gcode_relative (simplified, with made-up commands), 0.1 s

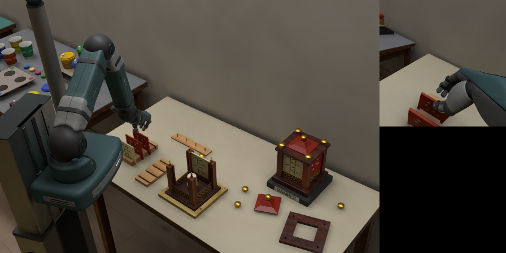R 17 548 128, -32 14 -94, 40 91 0, 18, tips 15 30 124, 24 63 126, 7 63 125. Base. Camera 844 -964 1361, -30 75 -59, 95 32 -7

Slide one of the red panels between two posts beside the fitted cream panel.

G91 G1 X0.0 Y0.0 Z-8.7 A0.0 B0.0 C0.0 S18.2
